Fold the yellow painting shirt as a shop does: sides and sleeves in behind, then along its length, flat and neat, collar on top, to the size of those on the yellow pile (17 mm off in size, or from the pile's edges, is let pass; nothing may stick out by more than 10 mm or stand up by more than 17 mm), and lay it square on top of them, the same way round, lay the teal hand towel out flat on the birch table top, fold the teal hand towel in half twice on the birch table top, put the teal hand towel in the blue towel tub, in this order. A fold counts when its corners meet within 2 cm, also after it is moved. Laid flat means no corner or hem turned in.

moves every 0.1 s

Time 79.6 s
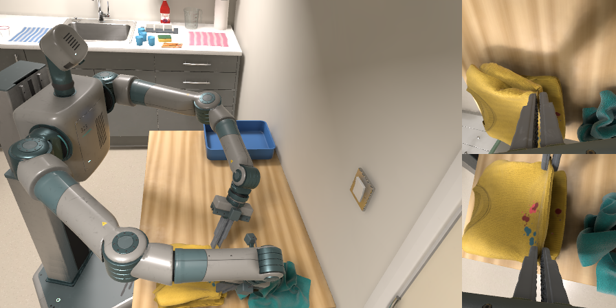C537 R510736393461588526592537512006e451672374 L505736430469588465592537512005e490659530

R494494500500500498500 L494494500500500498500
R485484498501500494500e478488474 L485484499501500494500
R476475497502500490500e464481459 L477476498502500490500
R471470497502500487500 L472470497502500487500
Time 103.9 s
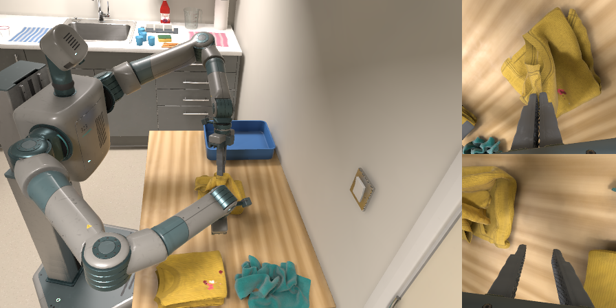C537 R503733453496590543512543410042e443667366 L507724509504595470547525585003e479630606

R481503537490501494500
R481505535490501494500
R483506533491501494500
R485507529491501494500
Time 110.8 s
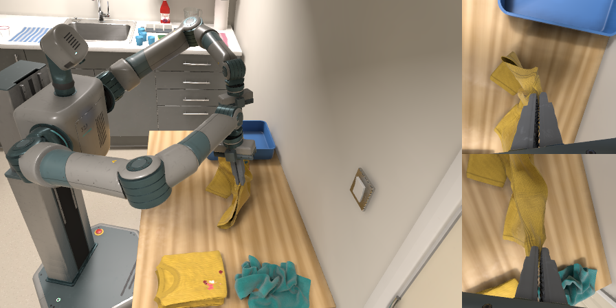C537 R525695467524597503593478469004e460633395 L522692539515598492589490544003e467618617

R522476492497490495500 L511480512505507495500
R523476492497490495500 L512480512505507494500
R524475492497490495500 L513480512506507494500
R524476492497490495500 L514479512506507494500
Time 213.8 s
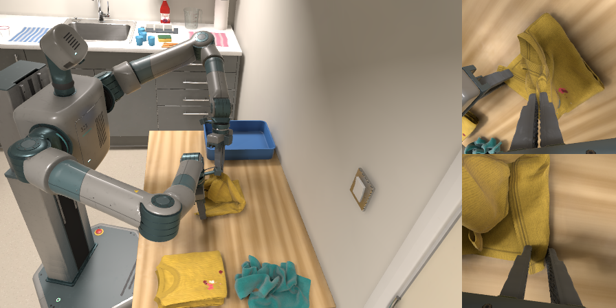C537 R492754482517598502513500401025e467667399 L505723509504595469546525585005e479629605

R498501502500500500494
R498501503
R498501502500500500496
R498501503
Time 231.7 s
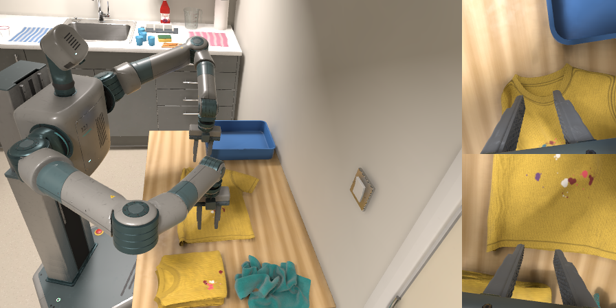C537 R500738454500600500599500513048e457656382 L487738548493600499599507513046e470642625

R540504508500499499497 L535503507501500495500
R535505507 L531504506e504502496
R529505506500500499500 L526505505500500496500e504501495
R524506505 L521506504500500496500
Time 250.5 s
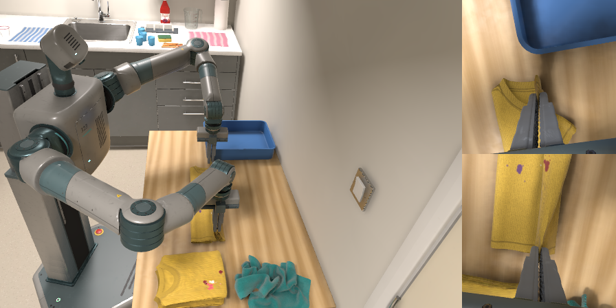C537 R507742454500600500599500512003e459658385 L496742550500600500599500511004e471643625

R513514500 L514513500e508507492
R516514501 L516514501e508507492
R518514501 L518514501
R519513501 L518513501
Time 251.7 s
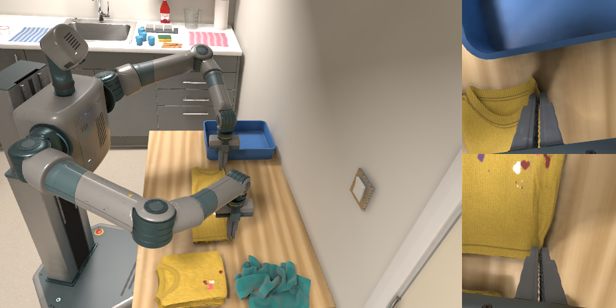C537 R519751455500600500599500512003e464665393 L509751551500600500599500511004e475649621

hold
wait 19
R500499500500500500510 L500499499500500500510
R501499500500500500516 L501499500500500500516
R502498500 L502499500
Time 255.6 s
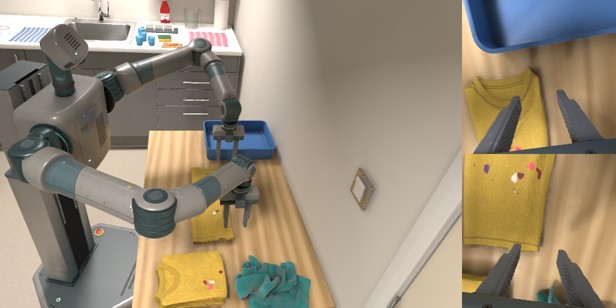C537 R522738457501600500599499512058e464658395 L512738549500600500599500511058e474641620

hold
hold
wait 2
R488498502502507499500 L500498496499507501500
R476498504503513498500 L500498492498513502500
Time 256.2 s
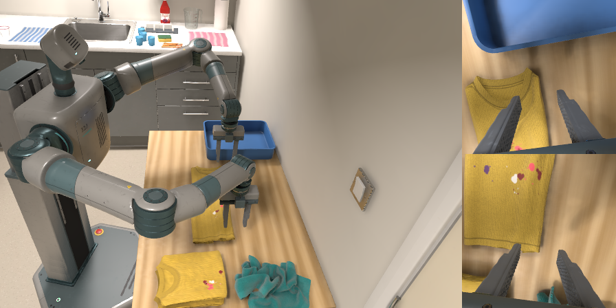C537 R521738457501600500599499510058e464658394 L512738549499600500600501509058e474641620

R468497506503518496500 L500497488497518503500
R466497507503519496500e490495482 L499497486497519504500
R467497509503520496500e492496486 L500497486497520504500
R468498510504520496500e493497488 L500498486497520504500
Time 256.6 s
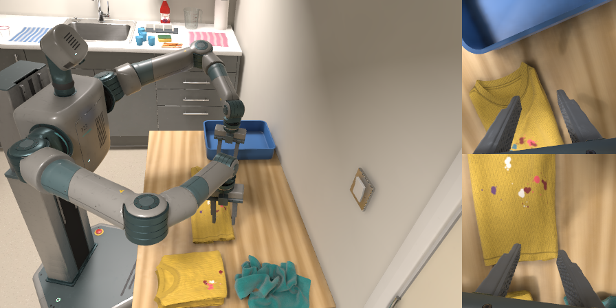C537 R511737460506600503599494488058e460656387 L513737545494600497599505487058e476643617

R470499511504520496500e494499490 L500498485497520504500
R471499511503520496500e496499493 L500498485497519504500
R473499512503520497500e498498497 L500499485497519504500
R475498513503520497500 L501498485497519504500
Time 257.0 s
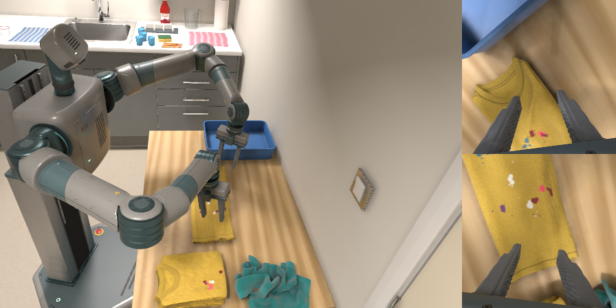C537 R501737464513599504593490464058e458655385 L513737540488599496593509464058e479645613

R477498514503520496500 L500499484497520504500
R479498514504519496500 L500498484497520504500
R482499515504519496500 L500498483497520504500
R484499516504520496500 L500498482497519504500
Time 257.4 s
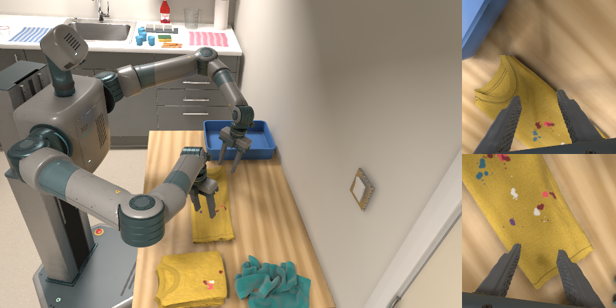C537 R494736469519598505581487443058e459655386 L513736534482598496581512442058e482647607

R487499517503520496500 L500499482497519504500e512504477
R489499519503519496500 L500499482497519504500
R491500521503518497500 L500500481496519503500
R492501523504518498500 L500501479496518502500
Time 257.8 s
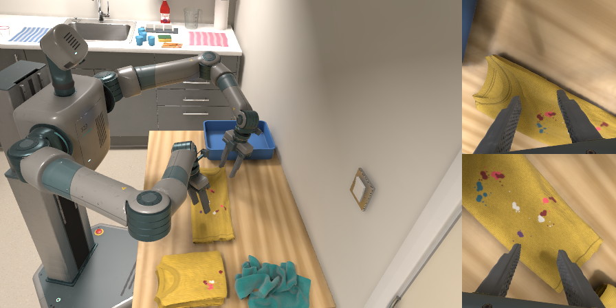C537 R490736476524597503565486425058e462656391 L513736528476597497565513425058e486648600

R493503526505517499500 L499503476495517501500
R493504529505517499500 L498504473495516500500
R492506532505516499500 L497505470495516500500
R492507533504516499500 L497507470496516500500
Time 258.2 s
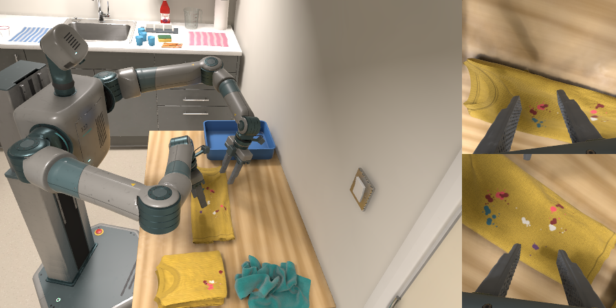C537 R488738486526596503548490413058e467659400 L513738519474597496548510413058e489652593

R493508533504516499500e513513533 L496508470496516501500
R493509531505516499500e511512532 L496509471495516501500
R494510528505516499500 L496510474495516501500
R494511524505516499500 L496510477495516500500
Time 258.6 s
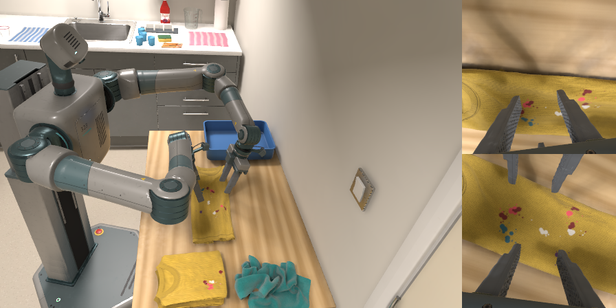C537 R487741497528596503530494405058e471663411 L512741509472596497530505405058e491656585

R496510518505516499500 L497510483495516500500
R496510513505516499500 L497510488496516500500
R498510507503511500500 L498510494497511500500
R499510503 L498510497
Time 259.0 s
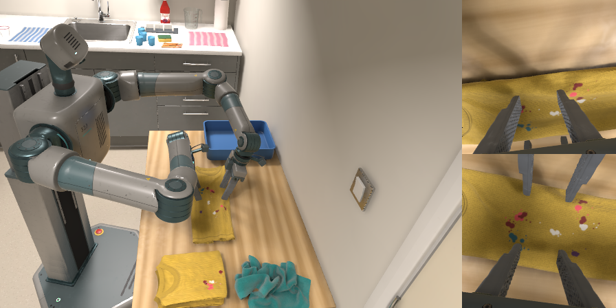C537 R486745502529596503512499401058e473669417 L511745505471596497512500401058e493660580

R499511500 L499511499
R499511499 L499511499
R499512499 L499512499
R499512499 L499512500
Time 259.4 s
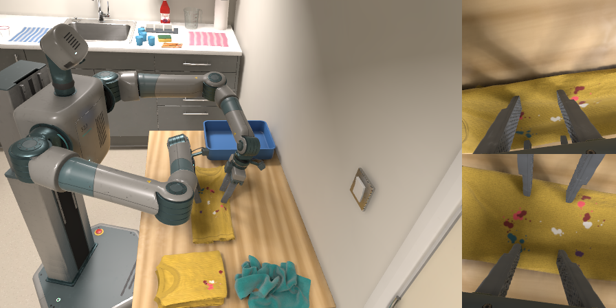C537 R486749502529596503511499401058e472672417 L511749504471596497511500401058e493662580

R499513500 L499513500e502505495
R499512500 L499512500e500506496
R499508500 L499508500
hold
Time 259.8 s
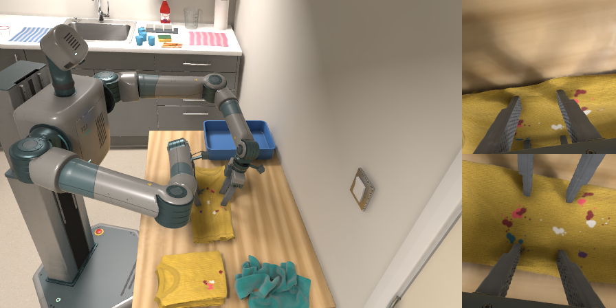C537 R486753502529596503511499401058e472675417 L511753504471596497511500401058e493664579

hold
R499503499500500500500
hold
hold
R499502500500500500496 L499503500500500500497
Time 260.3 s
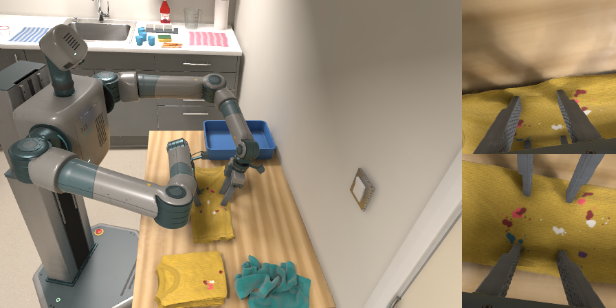C537 R486753502529596503511500401058e472675417 L511753504471596497511500401058e493664579

hold
hold
hold
R499502499500500500494 L499503500500500500494
hold
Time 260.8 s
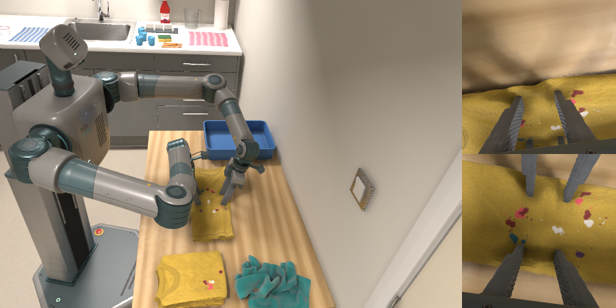C537 R486753502529596503511500401049e472675417 L511753504471596497511500401050e493664579

hold
hold
R499503499499500500495 L499503500500500500495
hold
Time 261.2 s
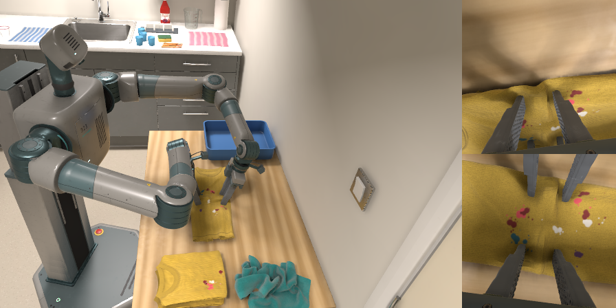C537 R486753502530595503511500401044e472675417 L511753504471596497511500401045e493664579

hold
hold
R499502499500500501495 L498503500500500500494
hold
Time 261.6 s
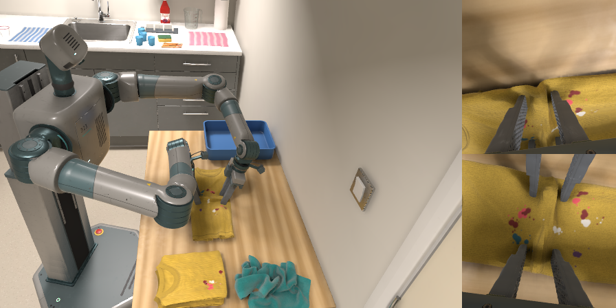C537 R486753502529596503511500401039e472675417 L511753504471596497511500401040e493664579

hold
hold
R499502499500500500494 L499503500500500500495
hold
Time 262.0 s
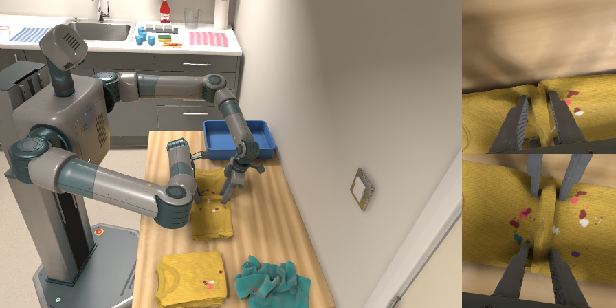C537 R486753502529596503511500401034e472675417 L511753504471596497511500401035e493664579

R499503499500500500495 L499503500500500500494
hold
R499502499500500500495 L498503500500500500494
hold
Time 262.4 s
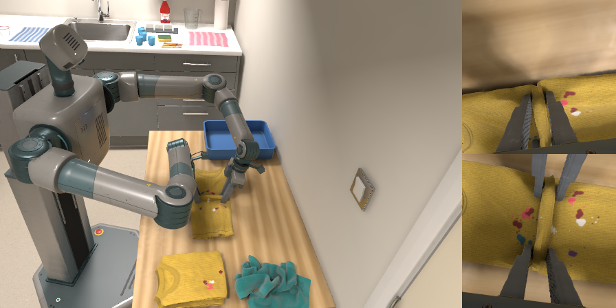C537 R486753502529596503511500401025e472675417 L511753504471596497511500401024e493664579

R499502499499500500494 L498503500500500500495
hold
hold
hold
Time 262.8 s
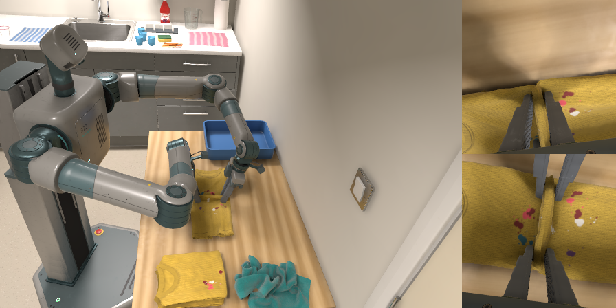C537 R486753502529596503511499401019e472675417 L511753504471596497511500401020e493664579

R499503499500500500495 L498503500500500500494
Re500499500
R499503499500500500494 L499503501500500500494
hold
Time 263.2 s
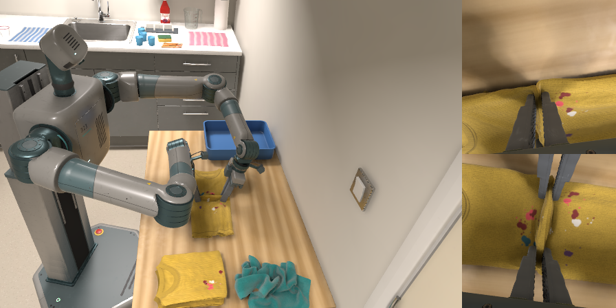C537 R486753502530595503511499401010e472674417 L511753504472596496511500401011e493664579

hold
R499502500500500501495 L498503500500501500495
R499502500500500501495 L498503500501501500495
hold
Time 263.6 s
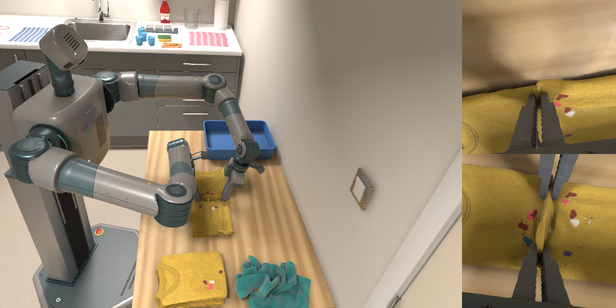C537 R486753502529596503511500401007e472674417 L511753504471596497510500401007e493664579

hold
L499503500500500500500
hold
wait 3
R498493501 L498493502
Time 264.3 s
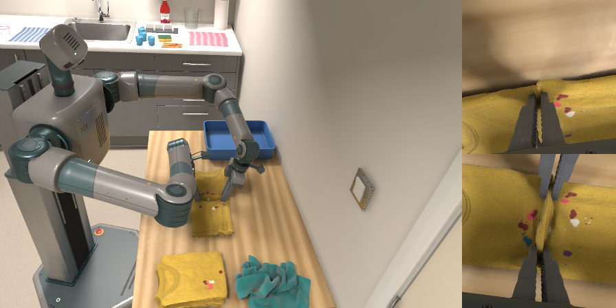C537 R486753502529596503511500401007e472674417 L511753504471596497510500401007e493664579

R497483503 L498484504
R497475506 L498475506
R497471508 L498471508
R496471510 L498470510
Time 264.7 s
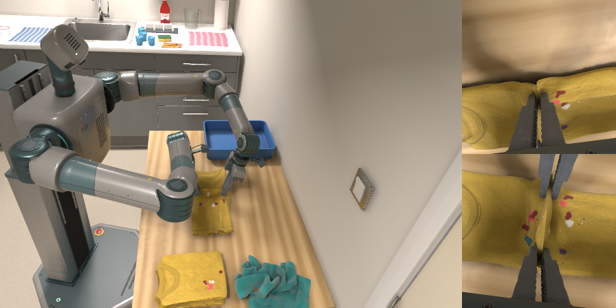C537 R485745504529596503511500401007e473670419 L511745507472596497510500401007e492660582

R497472511 L498471511
R497472512 L498473512
R497473512 L498473513e496485511
R497473515 L497473515e495484513
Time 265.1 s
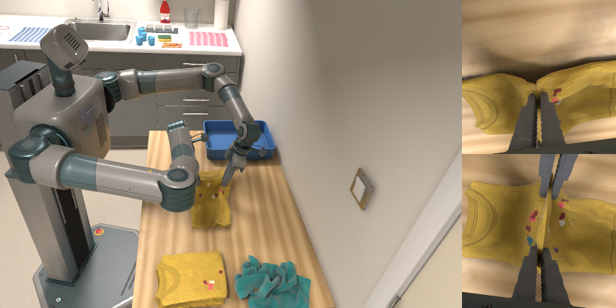C537 R485736509529596503511500401007e474664423 L511736511472596497510500401007e491655586

R496474517 L497473518
R496474520 L496474520
R495474523 L496474523
R495475525 L496474525
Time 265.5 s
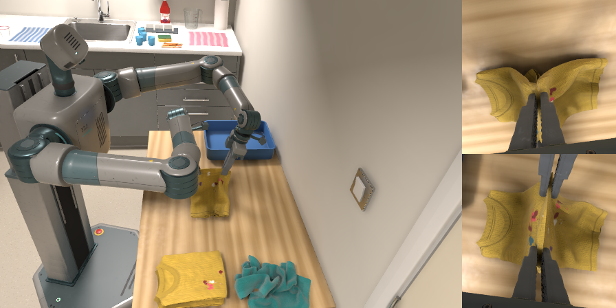C537 R484727516529596503511500401007e475659429 L510727518472596497510500401007e488649593

R495475526e501483525 L495475526
R496476524e500483523 L495475524
R496476523 L495476523
R496477520 L496477520
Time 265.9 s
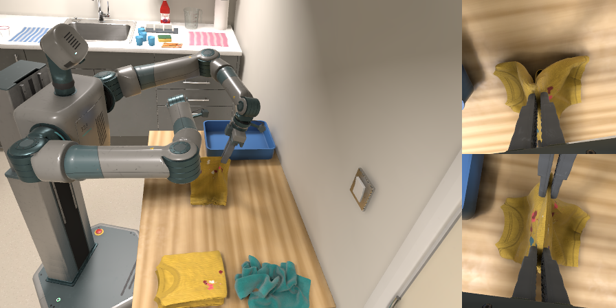C537 R483719525529596502511499401007e475652438 L509719527472596497510500401007e485645601

R496477519 L497477518
R496477518 L497478518
R496478517 L496478517
R496479516 L496478516e492490511
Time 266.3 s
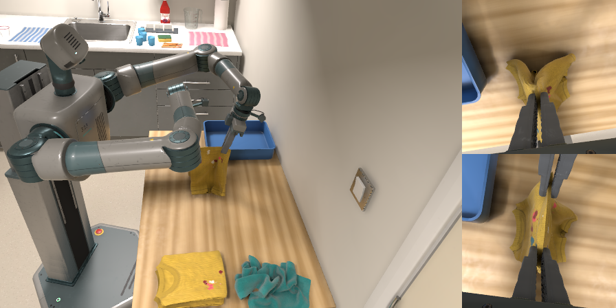C537 R482711531529596502511499401007e475648445 L508711534472596497510500401007e482642607

R497479514 L497479514e493490508
R497479510 L498479511e494490506
R498479506 L498480507
R499479503 L498479503
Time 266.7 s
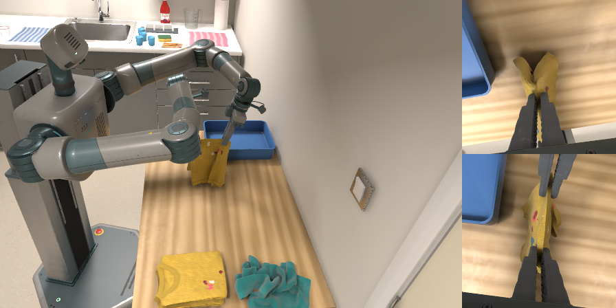C537 R482704535529596503511499401007e474643449 L508705538472596497510500401007e479638610

R498480500 L498479500
R498480498 L499480497
R499480496 L499480495
R500480493 L499480493
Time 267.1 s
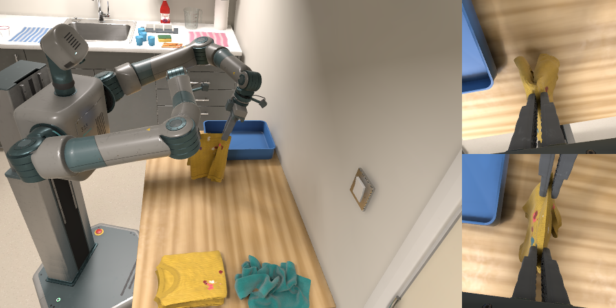C537 R482698535529596503511500401007e473639449 L508698537471596497510500401007e479635609

R499481492 L499481492
R499487493 L499486494
R499493496
hold
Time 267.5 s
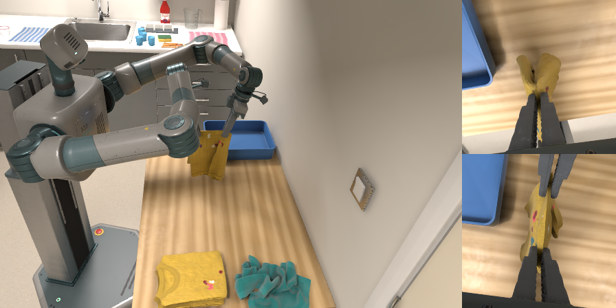C537 R482694533529596503511500401007e472637447 L508694535471596497510500401007e479633607

hold
hold
hold
R498499499
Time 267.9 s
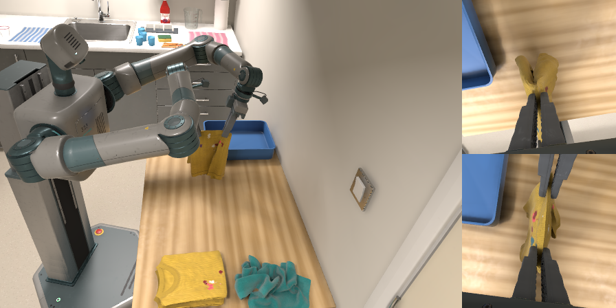C537 R482694533529596503511500401007e472636447 L508694535471596497510500401007e479633607

hold
R498499499 L499499499
hold
hold
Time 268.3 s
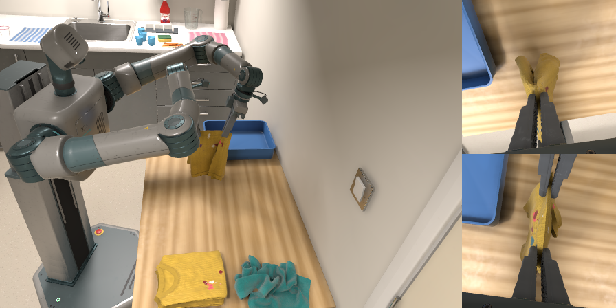C537 R482694533529596503511500401007e472636447 L508694535471596497510500401007e479633607

R498499499
hold
hold
R497497489500497500500 L498497492500496500500
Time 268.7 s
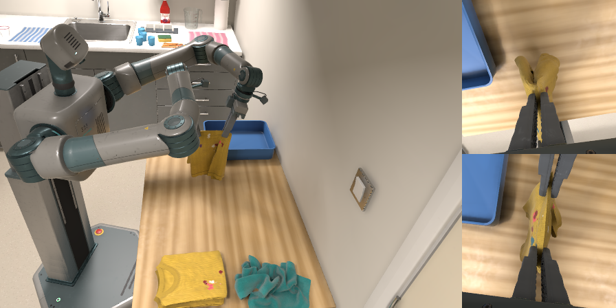C537 R482694533529596503511500401007e472636447 L508694535471596497510500401007e479633607

R496495478500493500500 L497495485500493500500e503495491
R496494470500491500500 L496494478500491500500e504493488
R496494468500490500500 L495493476500491500500
R496494468500490500500 L494494476500490500500
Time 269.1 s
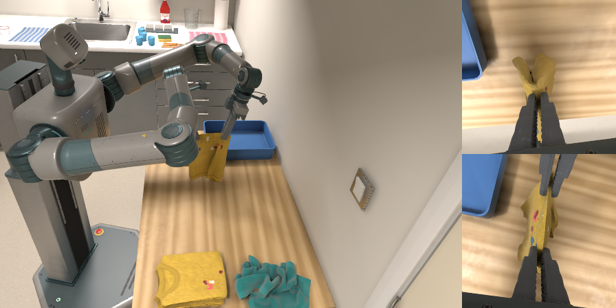C537 R481692523529596506521500402007e472637437 L507692528472596494521500402007e480631604

R496494468500490500500 L494494477500490500500
R495494467500491500500 L493494476500490500500
R495494466500491500500 L493494475500490500500
R495495466499491501500 L492495474500490500500
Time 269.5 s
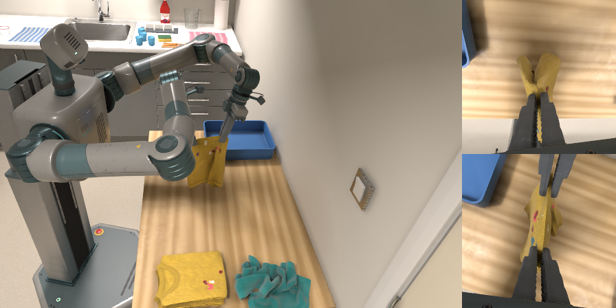C537 R479690512528595509532500405007e471637424 L504691520472596491532500405007e481629601

R495496465499490501500 L492495473500490500500
R495496465499490500500 L492495474500490500500e503493486
R495496465500490500500 L491496473500490500500e503492485
R495496464500490500500 L490496472500490499500
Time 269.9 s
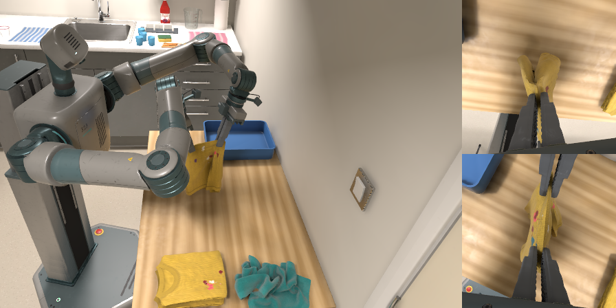C537 R478689500527596512543499410007e468639411 L502689511474596488543501410007e482627596

R495496464500490500500 L490496472500490499500
R495497463500489500500 L490497471500489500500
R495498462500488501500 L490497471499488500500
R495498461499487501500 L489497469499487500500
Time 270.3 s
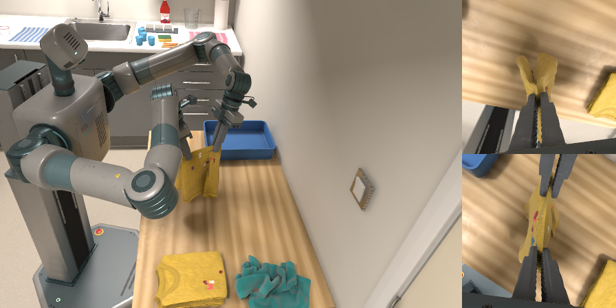C537 R476689487524596516555500416007e463643396 L498689501476596484555500416007e482624591

R495497459499486500500 L488497468499486500500e502491481
R495497458500486500500 L486497467500486500500
R495497457500486500500 L485497466500486500500
R495498456500486500500 L485497465500486500500
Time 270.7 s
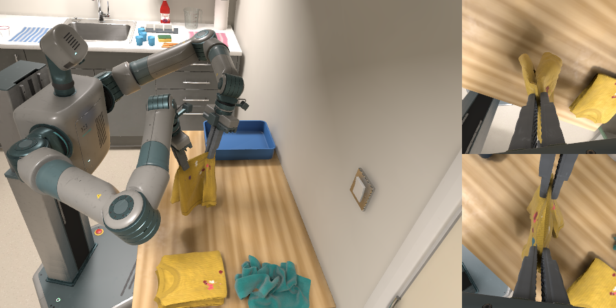C537 R475688473522596520568500427007e455647381 L494688490479596481568500427007e482620585

R495498456499486500500 L485498465500486500500
R495498456499486500500 L484498466499486500500e500488476
R495498456500486500500 L483498465499486500500
R494498457500486500500 L483498465499486500500
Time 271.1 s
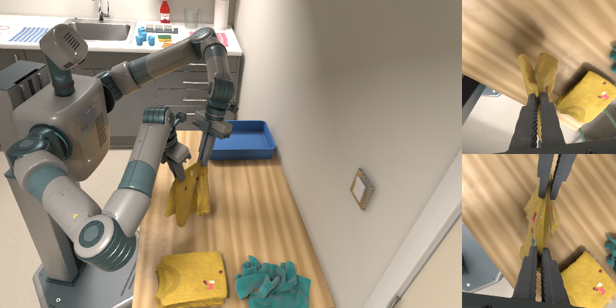C537 R473687457518596523580500439007e444652367 L488688477482596477579500439007e482616577

R494498457500487500500 L483498465500486500500
R494498458499487500500e465510468 L483498466500486500500
R494499459499486500500 L483498467500486500500
R494498461499486500500 L483498468499486499500
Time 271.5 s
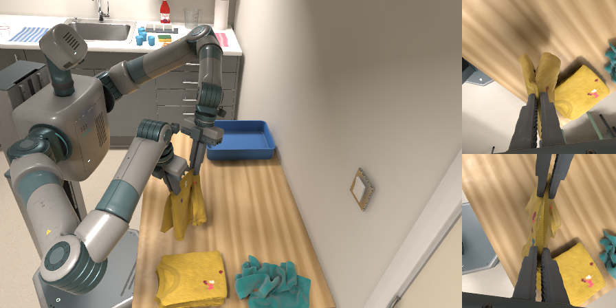C537 R471687442514596526588499453007e431656356 L482687465486596475588501453007e481611567

R493498463499486500500 L483498469499487499500e492485471
R493499465500486500500 L483499470499487500500
R492499467500486500500 L483498471500487500500
R493499469500488500500 L484499472500488500500
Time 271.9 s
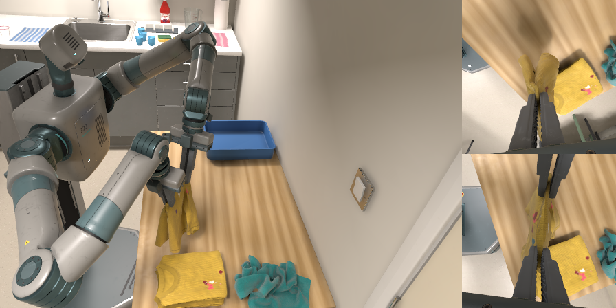C537 R468687430510596528595500468007e420659349 L476687454491596473595500468006e477605557

R493499471499490500500 L484499473499489500500
R493499472499492500500 L484500475499491500500
R492499472499492500500 L484499475499492500500
R492499473499492500500 L484499475500492500500
